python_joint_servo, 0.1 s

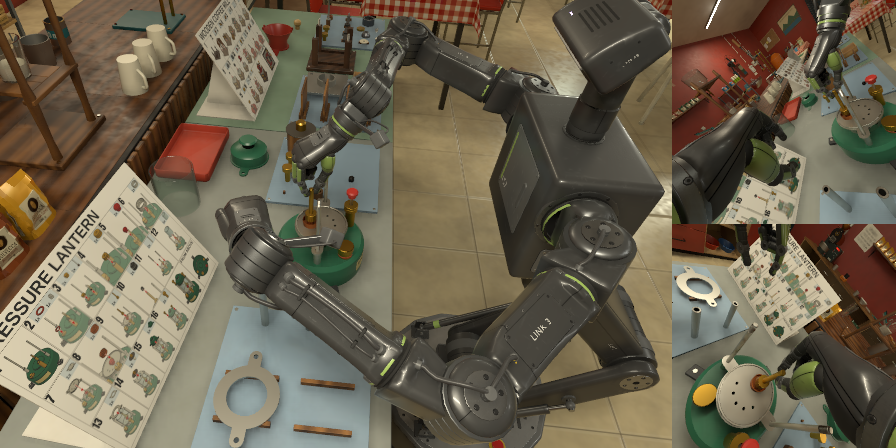R joints 103 27 -91 108 68 -70 61, 493 1 195, 5 2 -100, 90 43 6, 0, tips 12 37 124, 16 56 125, 7 44 70, -9 40 62, -22 40 56. L joints 84 52 -66 80 123 -63 -44, 563 191 244, 14 -36 -92, -36 85 -39, 24, tips 15 -20 124, 15 -74 125, 7 -44 74, -10 -40 66, -22 -39 60. Torso joints 339. Base. Camera 408 705 808, 3 -71 -71, -99 -9 5
right.servo_j([1.791, 0.479, -1.581, 1.879, 1.182, -1.214, 1.062])
right.gripper.move(0.000)
right.move_thumb(0.012, 0.037, 0.124)
right.move_index(0.016, 0.056, 0.125)
right.move_middle(0.007, 0.044, 0.070)
right.move_ring(-0.009, 0.040, 0.062)
right.move_little(-0.022, 0.040, 0.056)
left.servo_j([1.468, 0.908, -1.151, 1.394, 2.139, -1.098, -0.775])
left.gripper.move(0.024)
left.move_thumb(0.015, -0.020, 0.124)
left.move_index(0.015, -0.074, 0.125)
left.move_middle(0.007, -0.044, 0.074)
left.move_ring(-0.010, -0.040, 0.066)
left.move_little(-0.022, -0.039, 0.060)
torso.move(0.339)
base.move(0.000, 0.000, 0.000)

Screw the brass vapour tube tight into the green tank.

right.servo_j([1.792, 0.478, -1.581, 1.881, 1.182, -1.215, 1.065])
right.move_thumb(0.017, 0.034, 0.124)
right.move_index(0.016, 0.060, 0.125)
right.move_middle(0.007, 0.044, 0.069)
right.move_little(-0.021, 0.040, 0.055)
left.servo_j([1.468, 0.909, -1.151, 1.395, 2.140, -1.098, -0.775])
left.gripper.move(0.023)
left.move_little(-0.021, -0.039, 0.059)
